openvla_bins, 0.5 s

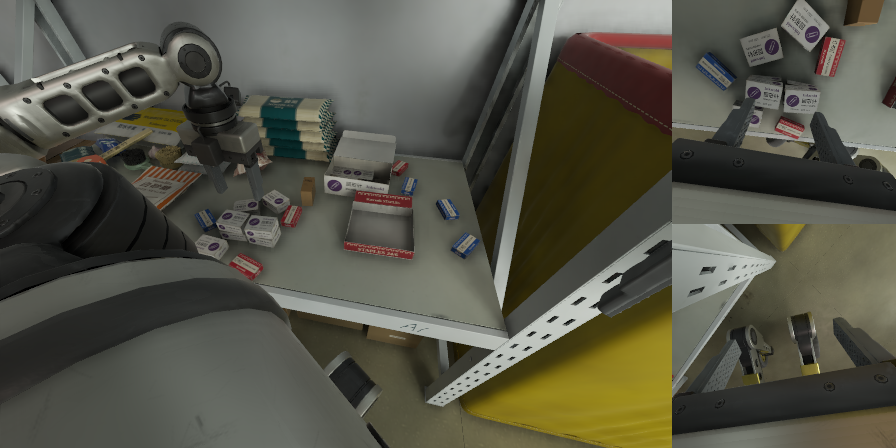R 271 93 175, 0 70 72, 69 52 -51, 110. L -178 -64 462, 1 70 72, 96 19 -20, 67. Base. Head 47 46. Camera 918, 0 -70 -72

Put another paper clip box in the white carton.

128 128 128 128 128 128 255 75 178 125 129 130 131 159 128 128 128 128 128
